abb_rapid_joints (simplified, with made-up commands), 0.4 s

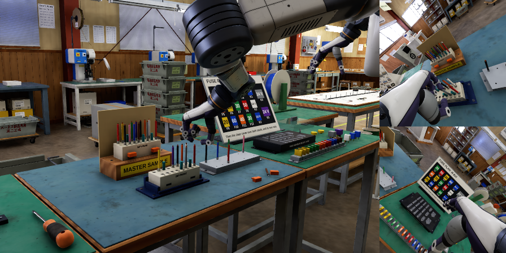R joints 10 139 -50 130 -34 3 153, 356 -471 322, 0 0 -100, 100 0 0, 96, tips 15 -12 123, 21 106 124, 4 106 125, -13 107 122, -28 104 102. L joints 66 49 -99 115 -160 71 -86, 520 187 124, 8 1 -100, -99 -14 -8, 12, tips 17 -28 106, 18 -66 108, 6 -44 71, -10 -40 64, -22 -40 56. Torso joints 813. Base. Camera -24 963 372, 58 -79 -20, -80 -59 2
T_ROB_R: MoveAbsJ [9.7,138.7,-50.0,129.5,-34.1,2.7,152.9], v10, fine, tool0;
T_ROB_R: g_MoveTo 96.0;
T_ROB_R: Set_thumb [14.9,-12.0,123.1];
T_ROB_R: Set_index [21.1,105.6,124.2];
T_ROB_R: Set_middle [3.9,106.3,125.3];
T_ROB_R: Set_ring [-12.6,106.7,121.6];
T_ROB_R: Set_little [-28.1,104.4,102.2];
T_ROB_L: MoveAbsJ [65.7,48.5,-98.9,114.6,-160.5,70.6,-86.0], v10, fine, tool0;
T_ROB_L: g_MoveTo 12.1;
T_ROB_L: Set_thumb [17.2,-28.1,106.3];
T_ROB_L: Set_index [17.7,-66.1,107.9];
T_ROB_L: Set_middle [6.0,-44.4,71.1];
T_ROB_L: Set_ring [-10.2,-40.1,64.0];
T_ROB_L: Set_little [-21.7,-39.6,56.0];
Set_torso [813.2];
Set_base [0.0,0.0,0.0];

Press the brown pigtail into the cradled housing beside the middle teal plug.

T_ROB_R: MoveAbsJ [9.8,138.7,-50.0,129.5,-34.1,2.9,152.9], v10, fine, tool0;
T_ROB_L: MoveAbsJ [60.5,32.1,-103.5,114.5,-163.7,90.5,-67.2], v300, fine, tool0;
T_ROB_L: g_MoveTo 10.7;
T_ROB_L: Set_thumb [17.3,-29.0,106.2];
T_ROB_L: Set_index [17.7,-65.1,107.9];
T_ROB_L: Set_middle [6.6,-43.2,74.6];
T_ROB_L: Set_ring [-10.2,-40.1,66.1];
T_ROB_L: Set_little [-21.8,-39.6,58.4];
Set_base [0.0,-0.1,0.0];
